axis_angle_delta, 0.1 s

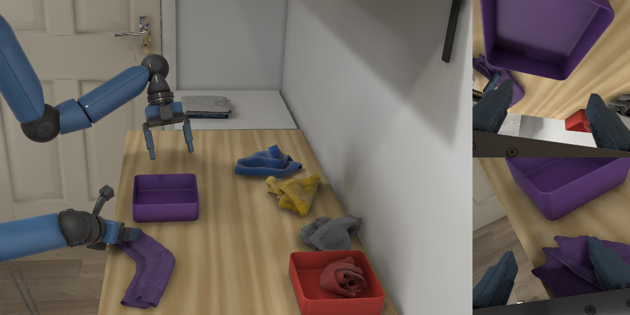R 374 112 801, 36 77 -53, 91 -41 1, 88. L 505 269 939, 18 -49 -85, 98 20 9, 90. Base. Camera 501 -1135 1590, 11 90 -43, 99 -11 3

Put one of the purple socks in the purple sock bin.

right position: 1.5 0.5 0.0; rotation: -0.36 0.92 -0.14 0.1
left position: 0.0 0.0 0.0
base: 0.0 0.0 0.0
